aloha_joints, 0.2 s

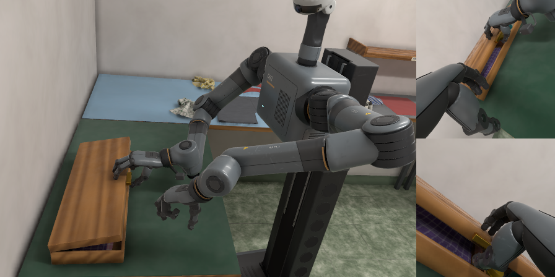R joints 36 25 -69 91 -32 -76 95, 611 -7 899, 57 -10 -82, 81 -12 58, 48, tips 17 15 124, 26 79 125, 6 79 125, -13 40 67. L joints 80 100 -99 128 93 -26 -5, 502 274 962, 1 0 -100, -71 70 0, 59, tips 17 -9 123, 27 -85 124, 6 -85 124, -13 -40 67. Torso joints 684. Camera 715 984 1625, -31 -82 -48, -95 29 12
[1.390, 1.752, -1.735, 2.235, 1.618, -0.458, -0.086, 0.62, 0.017, -0.009, 0.123, 0.027, -0.085, 0.124, 0.006, -0.085, 0.124, -0.013, -0.040, 0.067, 0.621, 0.433, -1.210, 1.593, -0.557, -1.334, 1.653, 0.50, 0.017, 0.015, 0.124, 0.026, 0.079, 0.125, 0.006, 0.079, 0.125, -0.013, 0.040, 0.067, 0.684]

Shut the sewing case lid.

[1.390, 1.752, -1.735, 2.235, 1.619, -0.458, -0.087, 0.62, 0.017, -0.009, 0.123, 0.027, -0.085, 0.124, 0.006, -0.086, 0.124, -0.013, -0.040, 0.067, 0.614, 0.427, -1.218, 1.569, -0.577, -1.321, 1.678, 0.50, 0.017, 0.014, 0.124, 0.026, 0.079, 0.125, 0.006, 0.079, 0.125, -0.013, 0.040, 0.067, 0.684]
